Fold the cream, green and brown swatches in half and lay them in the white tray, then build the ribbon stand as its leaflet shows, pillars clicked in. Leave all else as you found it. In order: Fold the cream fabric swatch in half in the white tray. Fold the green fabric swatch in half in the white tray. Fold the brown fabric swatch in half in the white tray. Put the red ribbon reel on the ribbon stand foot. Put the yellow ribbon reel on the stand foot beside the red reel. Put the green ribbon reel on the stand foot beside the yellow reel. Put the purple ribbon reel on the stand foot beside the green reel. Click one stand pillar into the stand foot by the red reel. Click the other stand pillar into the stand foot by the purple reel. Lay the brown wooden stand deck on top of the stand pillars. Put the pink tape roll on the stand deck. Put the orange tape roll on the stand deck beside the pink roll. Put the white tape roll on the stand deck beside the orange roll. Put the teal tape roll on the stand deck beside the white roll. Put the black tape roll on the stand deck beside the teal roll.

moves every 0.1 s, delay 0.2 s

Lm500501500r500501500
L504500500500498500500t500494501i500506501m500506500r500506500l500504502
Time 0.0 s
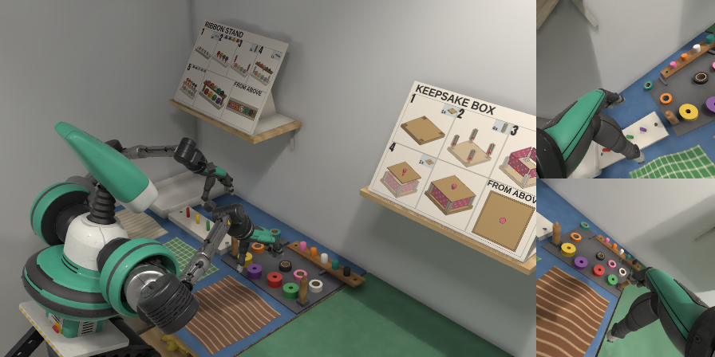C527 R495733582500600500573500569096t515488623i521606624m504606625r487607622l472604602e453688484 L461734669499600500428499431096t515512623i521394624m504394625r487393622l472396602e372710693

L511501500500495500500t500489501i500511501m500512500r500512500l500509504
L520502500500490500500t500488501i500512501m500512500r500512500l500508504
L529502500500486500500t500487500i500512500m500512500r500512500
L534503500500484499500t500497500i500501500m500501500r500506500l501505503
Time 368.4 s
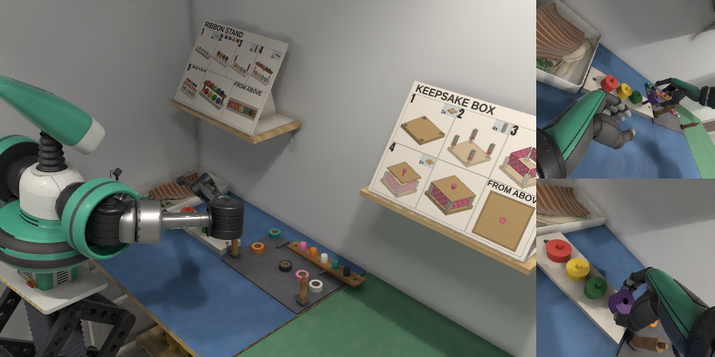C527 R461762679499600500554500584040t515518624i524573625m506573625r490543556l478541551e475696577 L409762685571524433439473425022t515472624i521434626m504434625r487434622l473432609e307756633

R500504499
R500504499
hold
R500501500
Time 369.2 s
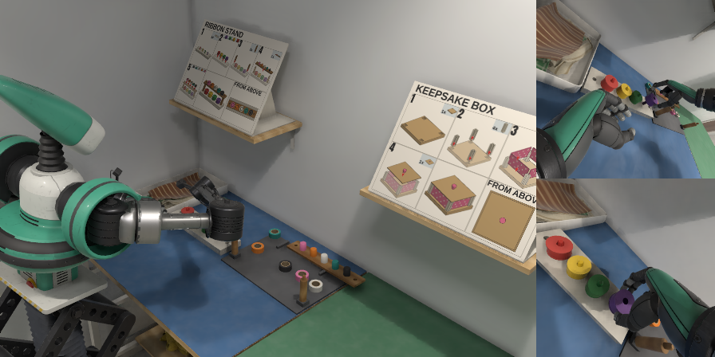C527 R461765679499600500553500584040t515518624i524573625m506573626r490543556l478541551e475697577 L409762685571524433439473425022t515472624i521434626m504434625r487434622l473432609e307756633

R500505500
R500508500
R500510500
R500511500
R499512499
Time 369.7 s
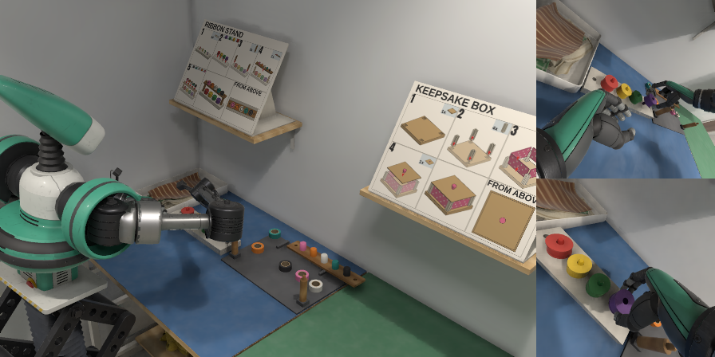C527 R461767679499600500553500584040t515518624i524573625m506573626r490543556l478541551e474699577 L409762685571524433439473425022t515472624i521434626m504434625r487434622l473432609e307756633

R499510499
R500507500e499500502
hold
hold
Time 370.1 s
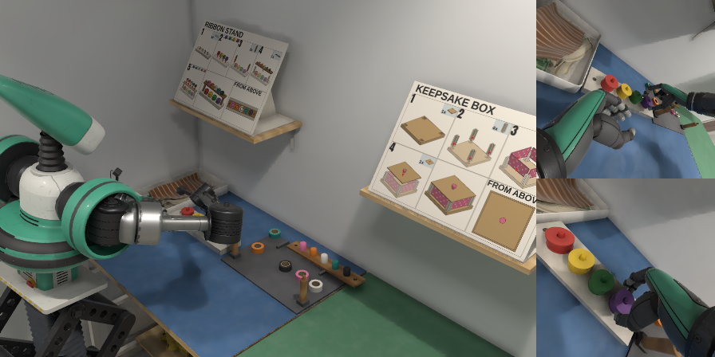C527 R461771679499600500553500585040t515518624i524573625m506574626r490543556l478541551e474700578 L409762685571524433439473425022t515472624i521434626m504434625r487434622l473432609e307756633

R500500499
hold
hold
hold
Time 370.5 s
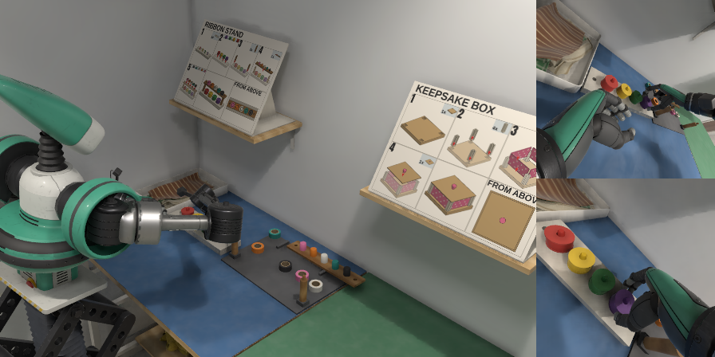C527 R461772679499600500553500585040t515518624i524573625m506574626r490543556l478541551e474700578 L409762685571524433439473425022t515472624i521434626m504434625r487434622l473432609e307756633

hold
R500500499
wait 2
R500501499t500509499i499496500m500495499
Rt500499500i500499500m500499500
Ri500501500m500501500
Rt500498500i500501500m500501500
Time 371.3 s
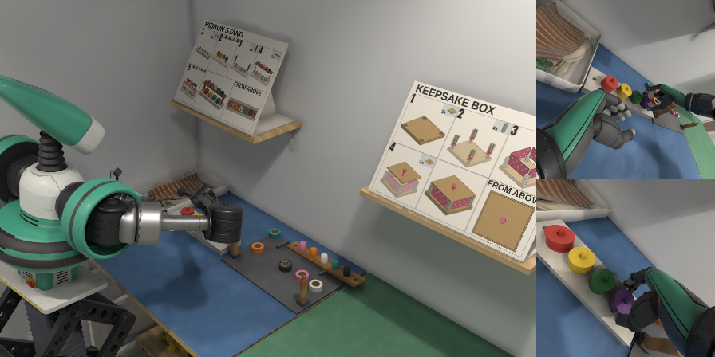C527 R461772678499600501553500585042t515517624i524574626m506575626r490543556l478541551e474700578 L409762685571524433439473425022t515472624i521434626m504434625r487434622l473432609e307756633

Rt500498500i500502500m500502500
Rt500497500i500502500m500502500
Rt500493500i500509500m500509500r500498504l500499502
Rt500495500i500508500m500507500r500499503l501498505
Ri500505500r500498507l500499504
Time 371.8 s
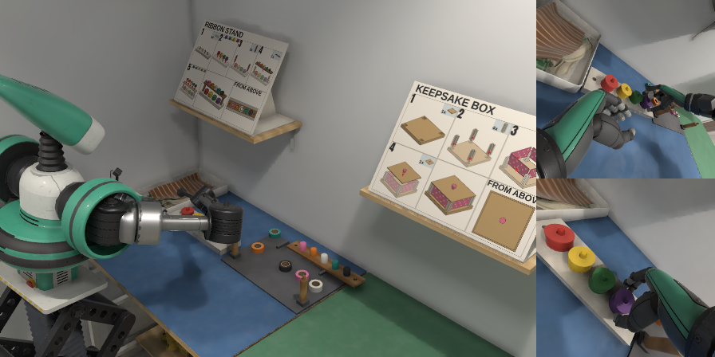C527 R461772678499600500553500584048t515514624i524577626m506577626r490543556l478541551e474700578 L409762685571524433439473425022t515472624i521434626m504434625r487434622l473432609e307756633

Rr500500504
Rr500500504l500500502
Rr500500502
Rr500500502
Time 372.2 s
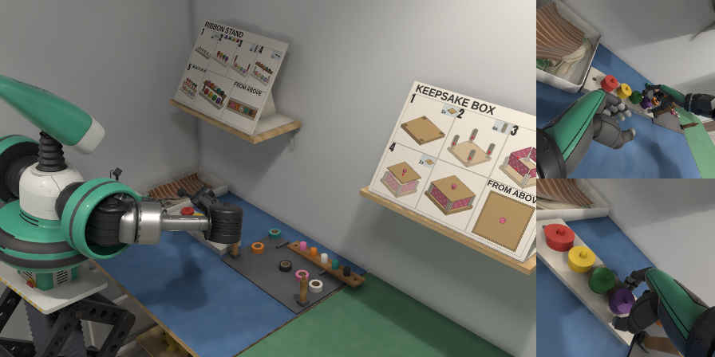C527 R461772678499600500553500584058t515510624i524583626m506583626r490541562l478540556e474700578 L409762685571524433439473425022t515472624i521434626m504434625r487434622l473432609e307756633

Rr500500502l501500502
Rr500500502
hold
Rr500499501l500500501
hold
Rl500499501
R500498500
R500489500
R500479500
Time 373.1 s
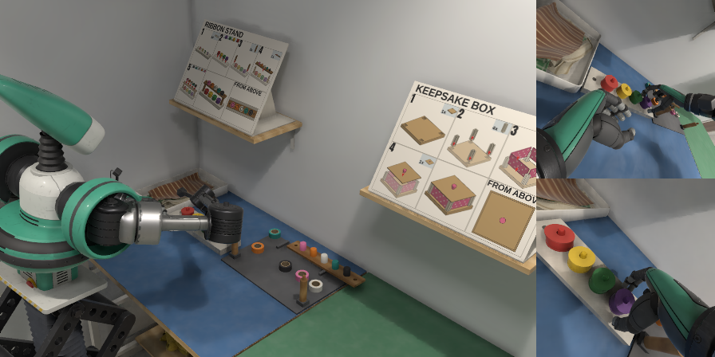C527 R461772678499600500553500585059t515510624i524583626m506584626r490540566l478539559e474700578 L409762685571524433439473425022t515472624i521434626m504434625r487434622l473432609e307756633

R501473500
R500474500
R500483500
hold
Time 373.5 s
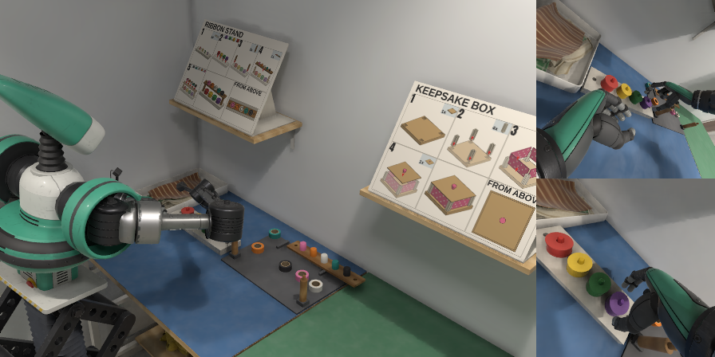C527 R461764678499600501554500584059t515510624i524583626m506584626r490540566l478539560e475697577 L409762685571524433439473425022t515472624i521434626m504434625r487434622l473432609e307756633

hold
hold
R503492496500502500500t500506500i500495499m500494499
R506484492500503500500
R509474487500505500500i500495500e506485488
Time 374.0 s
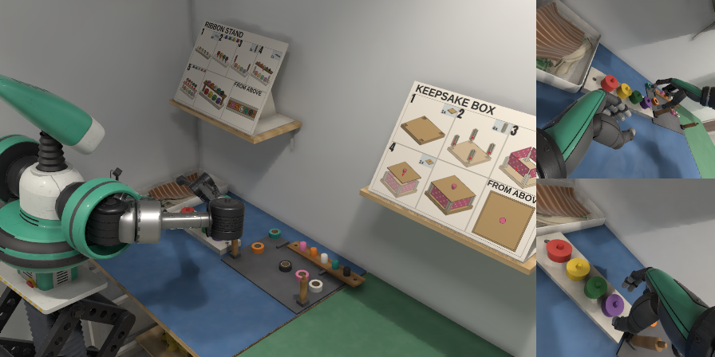C527 R461761678499600500554500584058t515510624i524583626m506583626r490540566l478539560e475696576 L409762685571524433439473425022t515472624i521434626m504434625r487434622l473432609e307756633

R511471482500506500500t500504500i500496500m500496500
R517478476500507500500i500499500m500499500
R521489470499508500500t501508499i499496499m500496499r500500498l501501498
R524497466499508500500t501500500i499500500m500500501r501500500l501500500
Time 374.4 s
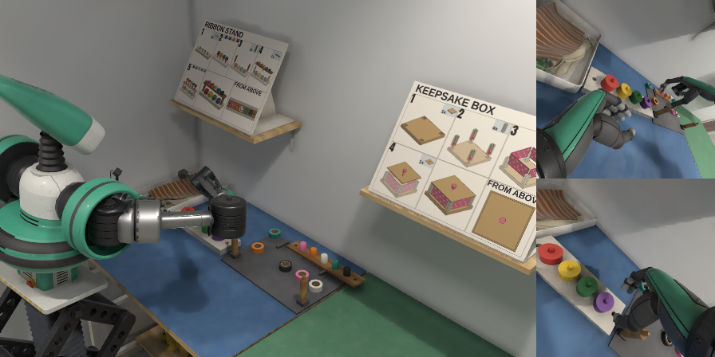C527 R465751672499600501560500580045t515516624i524577625m506577625r490540566l478539560e478691569 L409762685571524433439473425022t515472624i521434626m504434625r487434622l473432609e307756633

R523499467499508500500t500505499i500497500m500497499r500500499l500500499
R518505475499506500500t499498501i500500501m500501501r500500501l500500501
R510510485500504500500
R504509493m500501501
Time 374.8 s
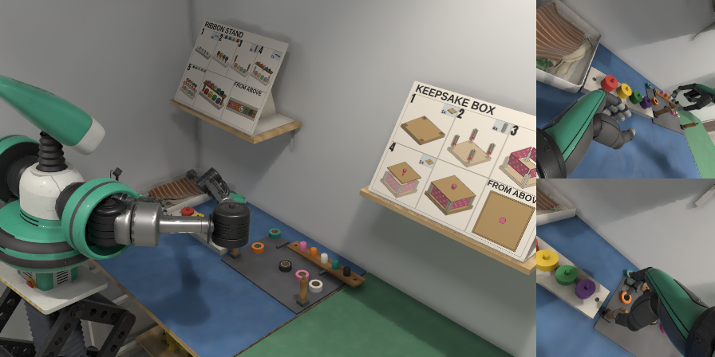C527 R475750659499600500569500573039t516521624i523575625m506574625r490540565l479539559e480690557 L409762685571524433439473425022t515472624i521434626m504434625r487434622l473432609e307756633

R501504498t500499500e500497499
hold
hold
hold
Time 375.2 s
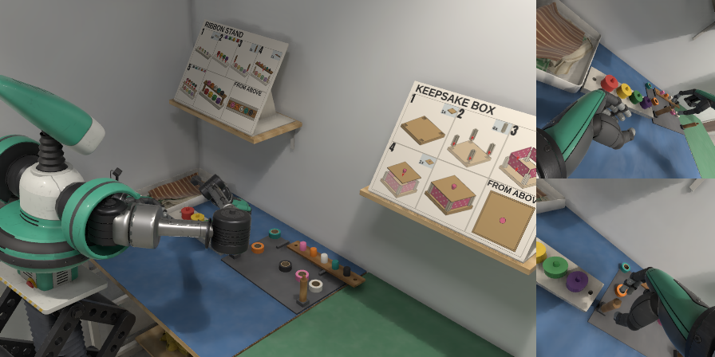C527 R476753657499600501570500571042t515518625i523575626m506575626r490540566l479539559e480690555 L409762685571524433439473425022t515472624i521434626m504434625r487434622l473432609e307755633

hold
R500503500
R500507500
R500512500
R500514500
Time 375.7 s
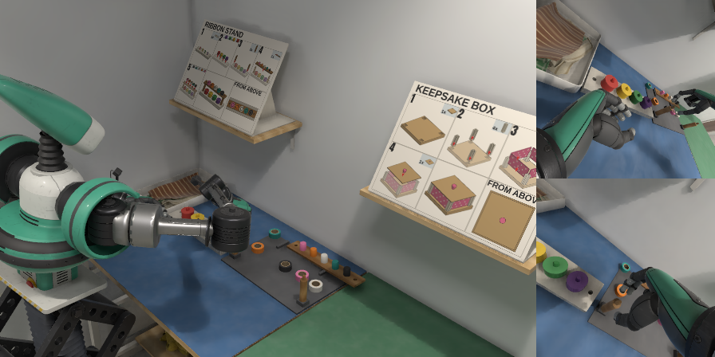C527 R476754657499600501570500571042t515518624i523575626m506575626r490540566l479539559e480691556 L409762685571524433439473425022t515472624i521434626m504434625r487434622l473432609e307755633

R500516500
R499516500
R499514500
R500510500
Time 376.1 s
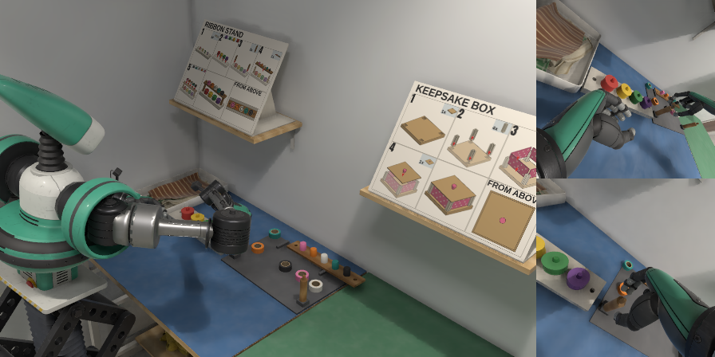C527 R476759657499600501570500571042t515518624i523575626m506575626r490540566l479539559e479693556 L409762685571524433439473425022t515472624i521434626m504434625r487434622l473432609e307755633

hold
hold
hold
Rt500503500i500497500m500497500
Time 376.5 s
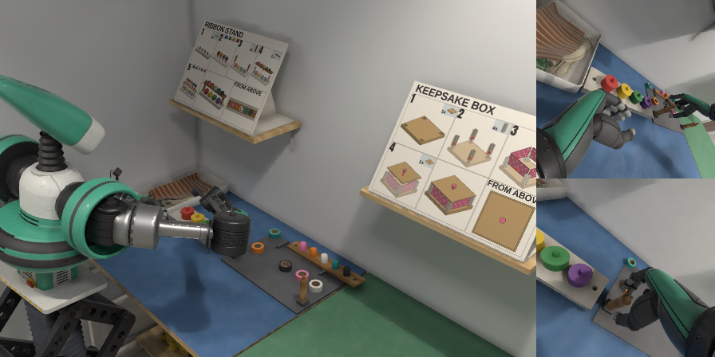C527 R476763657499600501570500571042t515518624i523575626m506575626r490540566l479539559e479694557 L409762685571524433439473425022t515472624i521434626m504434625r487434622l473432609e307755633

Rt500505500i500495500m500495500
Rt500505500i500495500m500494500
Rt500505500i500495500m500494500
Rt500505500i500495500m500494500
Ri500495500m500494500
